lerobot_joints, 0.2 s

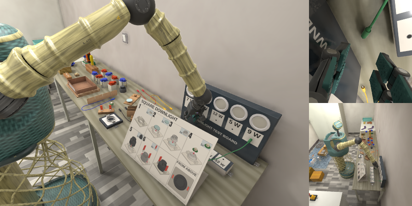R joints 122 9 -15 87 53 -41 62, 852 -353 93, 21 37 -91, -87 50 0, 44. Torso joints 681. Base. Camera 203 -853 685, 51 68 -53, 81 -58 4
{"j1.pos": 122.3, "j2.pos": 8.7, "j3.pos": -14.6, "j4.pos": 87.2, "j5.pos": 53.2, "j6.pos": -41.4, "j7.pos": 62.0, "grip.pos": 39, "t1.pos": 680.7, "forward.pos": 0.0, "left.pos": 0.0, "turn_left.pos": 0.0}

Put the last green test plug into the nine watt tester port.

{"j1.pos": 121.8, "j2.pos": 7.9, "j3.pos": -14.2, "j4.pos": 88.7, "j5.pos": 55.3, "j6.pos": -36.2, "j7.pos": 62.1, "grip.pos": 18, "t1.pos": 680.6, "forward.pos": 0.0, "left.pos": 0.0, "turn_left.pos": 0.0}
